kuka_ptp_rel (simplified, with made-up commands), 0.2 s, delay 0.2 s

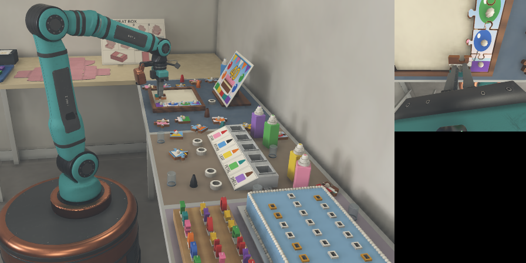R joints -11 -10 122 -1 68 -159, 519 89 65, 0 -1 -100, -17 -98 1, 12. Base. Camera -400 -1533 710, 52 74 -41, 82 -57 2

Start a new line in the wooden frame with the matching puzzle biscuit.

PTP_REL {A1 0.07, A2 0.01, A3 0.00, A4 0.00, A5 -0.01, A6 -0.07}
GRIP(10.0)
